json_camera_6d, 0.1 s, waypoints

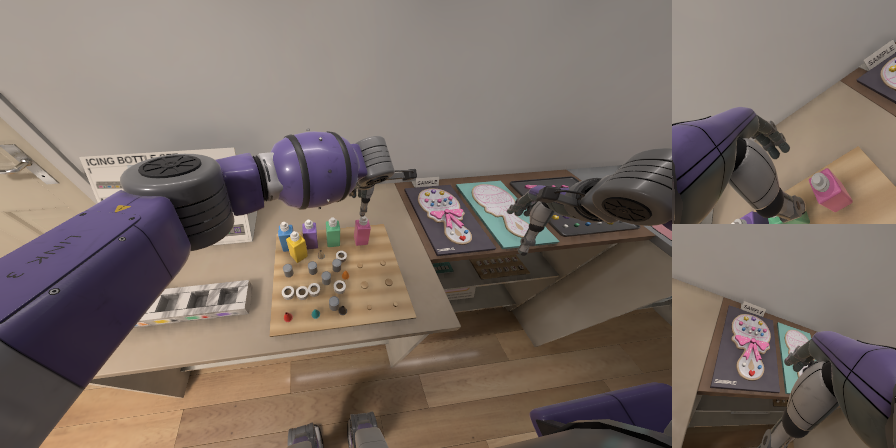R 394 9 482, 0 66 75, 34 -70 63, 96, tips 15 -12 123, 21 106 124, 4 106 125, -13 107 122. L 66 -60 617, 0 67 75, 12 74 -66, 58, tips 15 -11 124, 24 -83 126, 6 -83 125, -10 -40 66. Base. Camera 1430, 0 -66 -75
{"right": {"position": [0.394, 0.009, 0.482], "rotation": [-0.940, -0.256, 0.225, 0.340, -0.702, 0.625], "gripper": 0.096, "thumb": [0.015, -0.012, 0.123], "index": [0.021, 0.106, 0.124], "middle": [0.004, 0.106, 0.125], "ring": [-0.013, 0.107, 0.122]}, "left": {"position": [0.066, -0.060, 0.617], "rotation": [0.993, -0.091, 0.082, 0.122, 0.740, -0.661], "gripper": 0.058, "thumb": [0.015, -0.011, 0.124], "index": [0.024, -0.083, 0.126], "middle": [0.006, -0.083, 0.125], "ring": [-0.010, -0.040, 0.066]}, "base": [0.000, 0.000, 0.000]}

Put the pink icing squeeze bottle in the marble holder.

{"right": {"position": [0.394, 0.009, 0.482], "rotation": [-0.940, -0.257, 0.223, 0.340, -0.704, 0.623], "gripper": 0.096, "thumb": [0.015, -0.012, 0.123], "index": [0.021, 0.106, 0.124], "middle": [0.004, 0.106, 0.125], "ring": [-0.013, 0.107, 0.122]}, "left": {"position": [0.078, -0.051, 0.627], "rotation": [0.988, -0.117, 0.102, 0.155, 0.740, -0.655], "gripper": 0.058, "thumb": [0.015, -0.010, 0.124], "index": [0.024, -0.083, 0.126], "middle": [0.006, -0.083, 0.125], "ring": [-0.010, -0.040, 0.066]}, "base": [0.000, -0.001, 0.001]}
